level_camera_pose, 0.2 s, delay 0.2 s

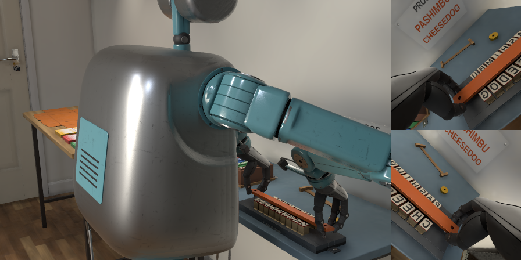R 312 537 1137, -12 99 -8, 86 14 49, 22, tips 16 28 124, 25 65 125, 6 65 125. L 163 536 1396, -12 99 -7, -86 -14 -49, 22, tips 14 -28 124, 23 -65 125, 5 -65 125. Base. Camera 589, -1 24 97, 100 3 0
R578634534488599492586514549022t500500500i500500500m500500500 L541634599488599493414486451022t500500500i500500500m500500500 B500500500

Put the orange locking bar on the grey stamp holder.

R577635534502600501587498550007t503530488i497484494m499484493 L540635599502600501413502450007t503470488i498516495m500515494
